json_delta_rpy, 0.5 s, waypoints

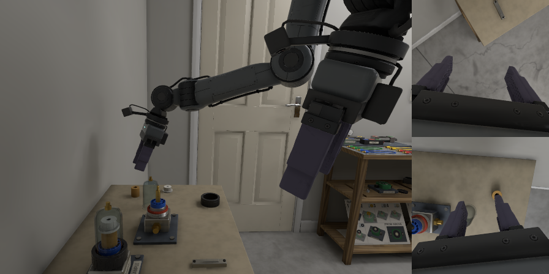R 486 -333 121, 36 10 -93, 27 -96 0, 50. L 202 116 253, 19 -17 -97, -67 -74 0, 94. Base. Camera 353 384 344, -9 -98 -19, -100 8 4

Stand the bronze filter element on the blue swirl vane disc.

{"right": {"position": {"x": 15.9, "y": -35.3, "z": -61.9}, "rotation": {"roll": 0.0, "pitch": 0.0, "yaw": -0.5}}, "left": {"position": {"x": -0.1, "y": 0.6, "z": -0.4}, "rotation": {"roll": 0.1, "pitch": 0.0, "yaw": -0.1}}, "base": {"forward": -0.1, "left": -0.1, "turn_left": 0.0}}
